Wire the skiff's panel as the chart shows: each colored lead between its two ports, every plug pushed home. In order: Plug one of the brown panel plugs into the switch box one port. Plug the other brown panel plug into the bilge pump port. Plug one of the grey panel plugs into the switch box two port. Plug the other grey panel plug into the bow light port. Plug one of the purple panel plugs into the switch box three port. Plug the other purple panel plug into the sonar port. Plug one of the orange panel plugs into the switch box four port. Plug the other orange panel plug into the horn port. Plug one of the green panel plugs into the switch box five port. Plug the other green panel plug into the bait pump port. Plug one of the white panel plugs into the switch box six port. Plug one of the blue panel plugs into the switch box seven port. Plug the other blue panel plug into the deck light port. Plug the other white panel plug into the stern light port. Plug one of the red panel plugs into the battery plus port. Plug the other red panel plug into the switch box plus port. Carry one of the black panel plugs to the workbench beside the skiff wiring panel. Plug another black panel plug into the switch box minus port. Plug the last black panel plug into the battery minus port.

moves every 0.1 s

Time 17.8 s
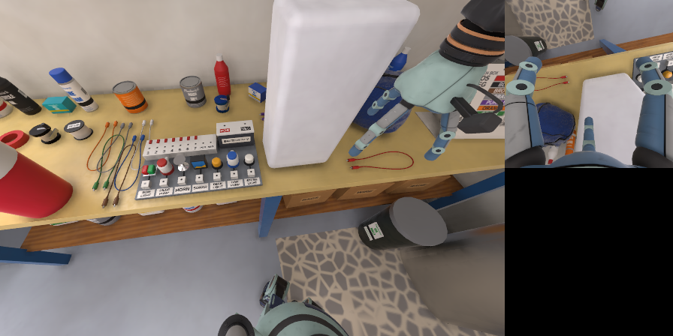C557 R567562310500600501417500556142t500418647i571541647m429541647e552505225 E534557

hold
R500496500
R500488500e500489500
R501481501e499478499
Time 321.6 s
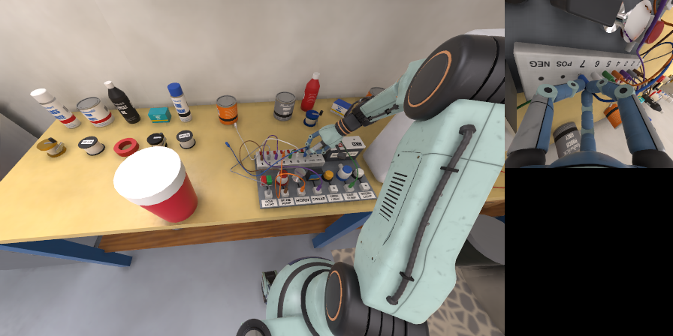C555 R560636371445584507418445516004t500485646i508500642m492501641e570529304 E495555

R497501500
R498500500t500500501
R499498500t500501501
R500496500t500503500i485498491m516496490
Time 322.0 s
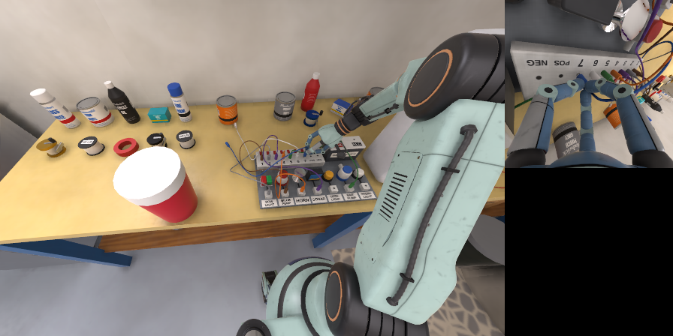C555 R559635370446584507418445516005t500484647i507498642m492499641e569528303 E495555

R500494499t500504499
R500492499t500505498
R500492500
R500495500
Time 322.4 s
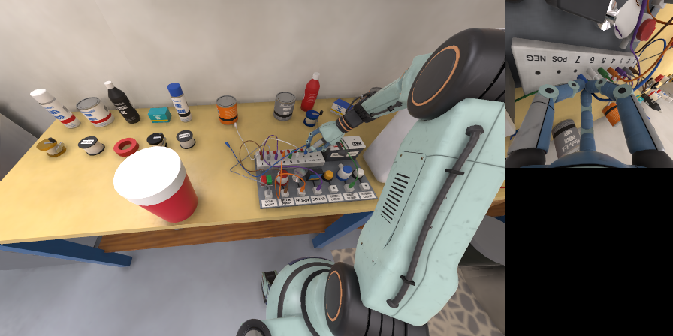C555 R559632370446584507418446516004t500485647i507498642m492499641e569527302 E495555

hold
hold
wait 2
R500505499
R499509498
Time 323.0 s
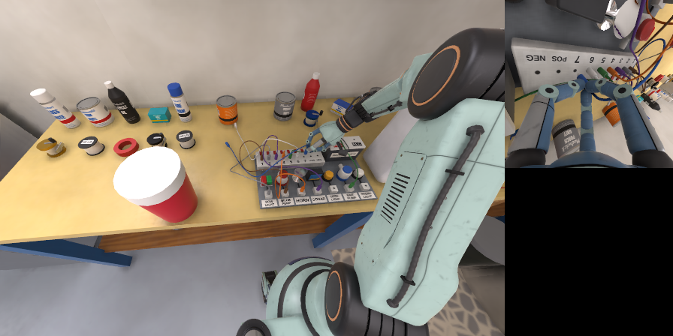C555 R559633370446584507418445516004t500485647i507498642m492499641e569527302 E495555

R499508499
R498505501
R498503502
R498503502
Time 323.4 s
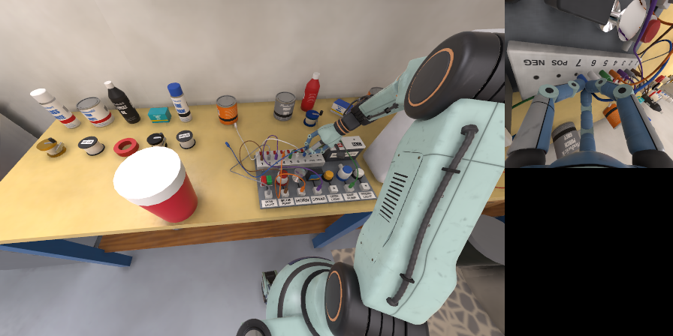C555 R558635370446584507418445516004t500485647i507498642m492499641e569528303 E495555

R499503501
R499504501
R500505500
R501506499
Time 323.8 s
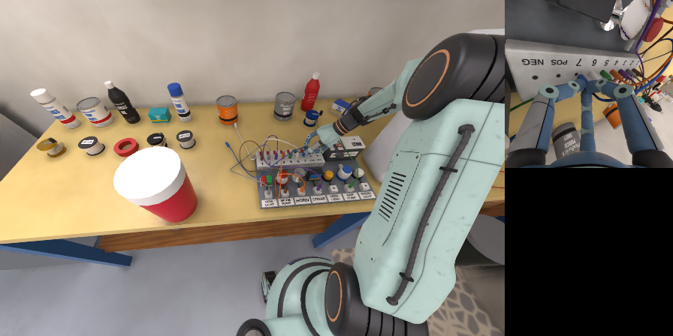C555 R558636371446584507418445516004t500486647i508499642m493500641e569528304 E495555

Rt500499500
Rt500497500
Rt500496500
hold
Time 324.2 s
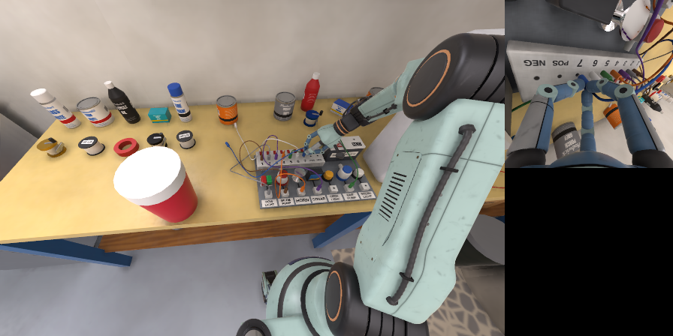C555 R558636371446584507418445516005t500483647i508500642m493501641e569528304 E495555

Rt500500501
Rt500502500
hold
R499504500
R499503500
R499502500
R499500500
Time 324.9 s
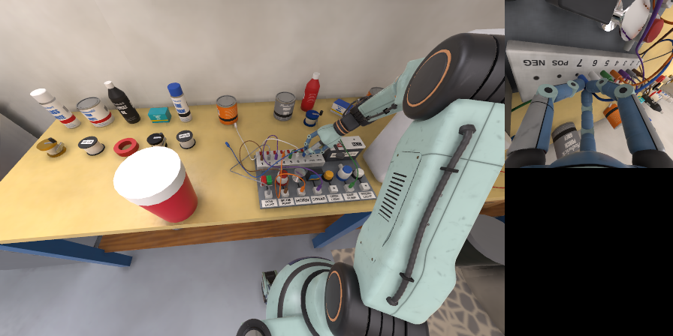C555 R558636371446584507418445516005t500484647i508499642m493500641e569528303 E495555

R499499500
R500497500
R500494500t500502500
R500493500t500503499
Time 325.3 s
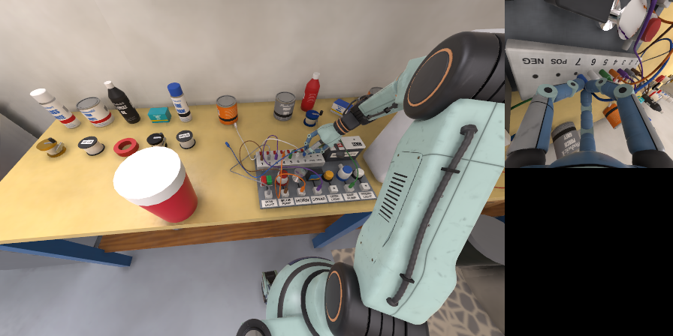C555 R558635371446584507418445516005t500484647i508498642m493499641e569527303 E495555

R500493500t500504499
R500494500t500505498
hold
R500499500t500506497
